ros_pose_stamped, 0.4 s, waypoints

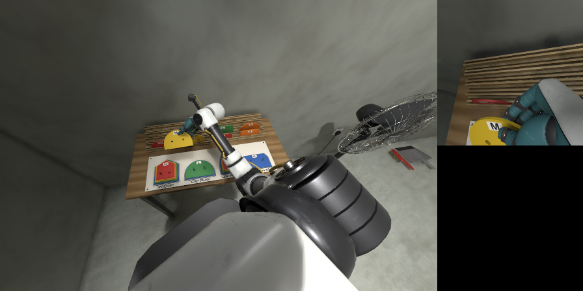R 535 -175 176, 13 85 -51, 75 -42 -51, 0, tips 17 40 123, 21 55 126, 3 51 125, -12 49 121, -27 49 108. Base. Head -37 55. Camera 51 -47 727, 46 -35 -82, -60 -80 0
pose: {position: {x: 0.5348, y: -0.1751, z: 0.1756}, orientation: {x: -0.802, y: -0.335, z: -0.256, w: 0.423}}
gripper: {position: 0.0000}
thumb: {thumb_x: 0.0170, thumb_y: 0.0404, thumb_z: 0.1231}
index: {index_x: 0.0206, index_y: 0.0548, index_z: 0.1256}
middle: {middle_x: 0.0030, middle_y: 0.0514, middle_z: 0.1247}
ring: {ring_x: -0.0117, ring_y: 0.0492, ring_z: 0.1206}
little: {little_x: -0.0267, little_y: 0.0495, little_z: 0.1080}
base: {forward: 0.0000, left: 0.0000, turn_left: 0.000}
head: {pan: -0.645, tilt: 0.953}

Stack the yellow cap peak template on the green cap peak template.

pose: {position: {x: 0.4592, y: -0.1945, z: 0.1371}, orientation: {x: -0.794, y: -0.257, z: -0.166, w: 0.526}}
thumb: {thumb_x: 0.0196, thumb_y: 0.0770, thumb_z: 0.1011}
index: {index_x: 0.0187, index_y: 0.0288, index_z: 0.1116}
middle: {middle_x: 0.0051, middle_y: 0.0407, middle_z: 0.1190}
ring: {ring_x: -0.0113, ring_y: 0.0471, ring_z: 0.1196}
little: {little_x: -0.0263, little_y: 0.0498, little_z: 0.1088}
base: {forward: 0.0000, left: -0.0002, turn_left: 0.001}
head: {pan: -0.638, tilt: 0.950}
